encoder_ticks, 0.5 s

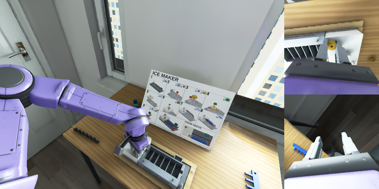R joints 87 123 111 129 48 111 21, 309 -549 232, 23 -30 -93, -78 -62 0, 56. L joints 125 41 46 123 83 72 -161, 407 155 77, 0 1 -100, 50 87 1, 24. Torso joints 691. Base. Camera 131 29 638, 73 27 -63, 34 -94 0
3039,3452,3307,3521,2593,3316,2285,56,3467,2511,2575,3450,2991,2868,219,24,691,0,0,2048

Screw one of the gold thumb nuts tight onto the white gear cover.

3039,3452,3307,3521,2593,3315,2285,56,3448,2522,2595,3449,2971,2889,849,39,691,0,0,2048
